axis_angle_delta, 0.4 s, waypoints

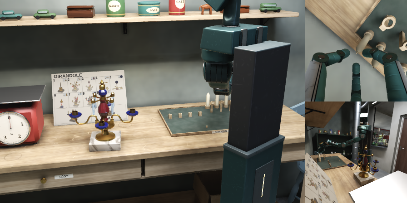R 454 -619 138, 34 -41 -85, 40 88 -27, 33, tips 0 -25 152, 21 12 152, -21 12 152. Base. Camera -774 999 761, 74 -58 -34, -62 -78 -1

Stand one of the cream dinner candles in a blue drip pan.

position: 0.5 -0.7 -5.0; rotation: 0.44 0.64 -0.63 0.8; gripper: 3.3; thumb: 0.0 -0.1 0.0; index: 0.0 0.0 0.0; middle: 0.0 0.1 0.0
base: 0.0 0.0 0.0
